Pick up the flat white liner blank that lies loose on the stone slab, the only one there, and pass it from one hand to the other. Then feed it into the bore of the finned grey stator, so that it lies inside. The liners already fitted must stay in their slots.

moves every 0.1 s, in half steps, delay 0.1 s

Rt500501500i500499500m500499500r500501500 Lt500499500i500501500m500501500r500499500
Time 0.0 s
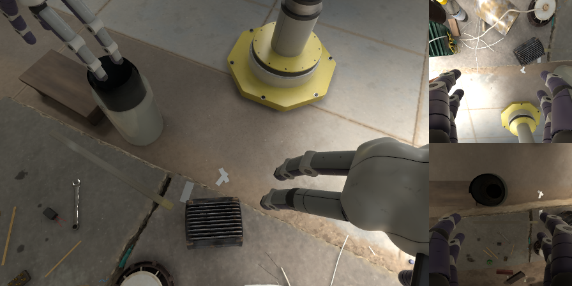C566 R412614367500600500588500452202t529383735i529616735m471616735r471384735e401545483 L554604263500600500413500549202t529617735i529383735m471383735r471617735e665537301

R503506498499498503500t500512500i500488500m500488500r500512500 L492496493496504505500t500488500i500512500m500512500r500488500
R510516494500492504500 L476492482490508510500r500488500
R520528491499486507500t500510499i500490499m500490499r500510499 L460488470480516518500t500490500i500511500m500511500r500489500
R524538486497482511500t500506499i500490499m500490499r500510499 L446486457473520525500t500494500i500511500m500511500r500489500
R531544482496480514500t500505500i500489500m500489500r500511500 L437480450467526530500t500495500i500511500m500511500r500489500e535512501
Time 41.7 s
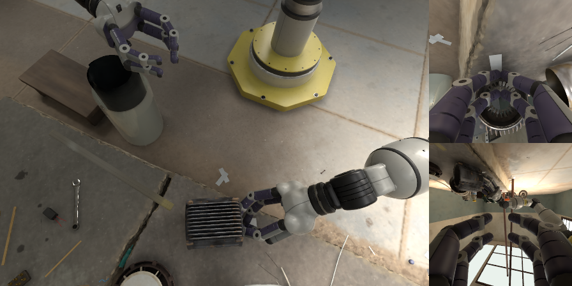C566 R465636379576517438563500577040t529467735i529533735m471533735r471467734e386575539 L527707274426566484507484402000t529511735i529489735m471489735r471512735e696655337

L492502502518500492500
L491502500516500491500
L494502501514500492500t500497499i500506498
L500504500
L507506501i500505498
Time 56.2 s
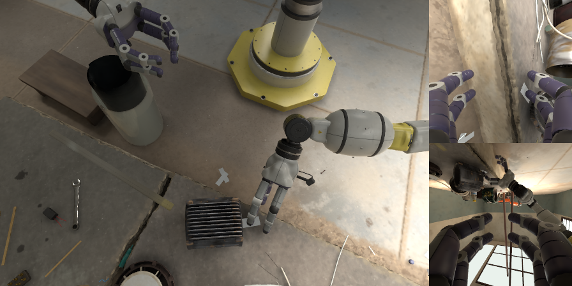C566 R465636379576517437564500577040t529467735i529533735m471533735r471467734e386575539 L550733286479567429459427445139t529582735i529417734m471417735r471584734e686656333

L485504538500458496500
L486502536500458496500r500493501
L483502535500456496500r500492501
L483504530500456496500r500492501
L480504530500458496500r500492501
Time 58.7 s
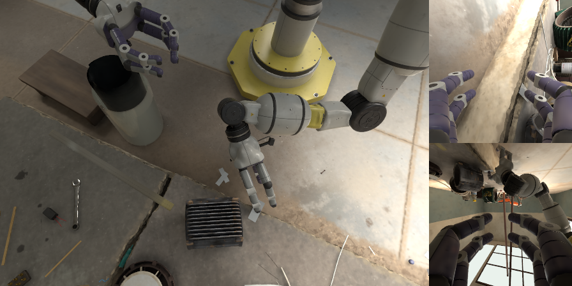C566 R465635379576517437564500577040t529467735i529533735m471533735r471467734e386575539 L545732304535567434509428431133t529579735i529421734m471420735r471581735e633685368

L502488499497504499500t500493500i500512500m500511500e507512521
L507488496492510498500t500497500i500512500m500512500e524512518
L510490494486518499500t500496500i500512500m500512500e542514522
L511490491484520500500t500491500i500512500m500512500e556518526
L515490489482524501500t500489500i500512500m500512500e568518526
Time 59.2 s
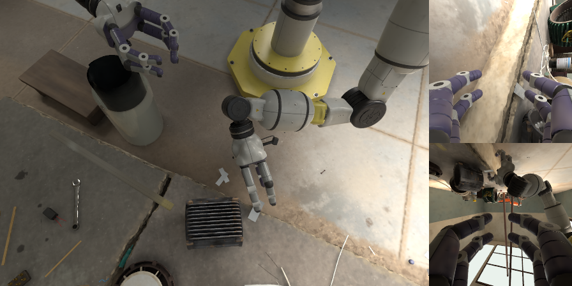C566 R465636379576517437564500577040t529467735i529533735m471533735r471467734e386575539 L546729303529563429503425434101t529568735i529440734m471439735r471582735e636688373

L515488487480526502500t500488500i500512500m500512500e575510510
L516488488478526501500t500488500i500512500m500512500
L515488487478526501500t500488500i500512500m500513500
L516488488479528500500t500488500i500512500m500513500
L515486487480528502500t500487500i500512500m500513500
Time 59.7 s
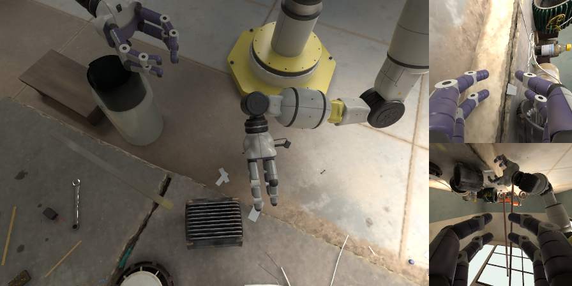C566 R465636379576517437564500577040t529467735i529533735m471533735r471467734e386575540 L548725300514552416491416446066t529549735i529457734m471456735r471582735e654690374

L515490489482524501500t500487500i500512500m500513500
L512490489485522502500t500487500i500510500m500506500
L512492489487518501500t500488500i500505500m500506500
L511492491489516501500t500494500i500503500m500504500
L509496495491512500500t500498499i500503499m500504499r500497500
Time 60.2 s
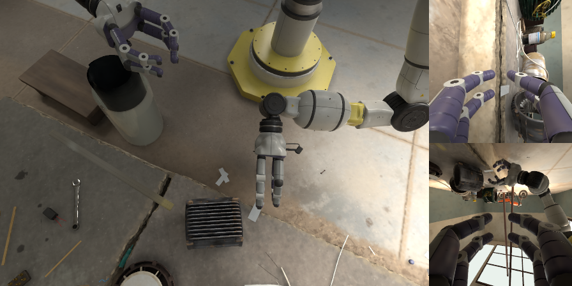C566 R465636379576517437564500577040t529467735i529533735m471533735r471467734e386575540 L551721296494539408482409463027t529526735i529474735m471473735r471582735e672685368

L504496495494510501500t500496498i500508498m500508497r500490500
Lt500499500i500501500m500501500
Li500498501r500489500
Lr500488500
Lr500488499
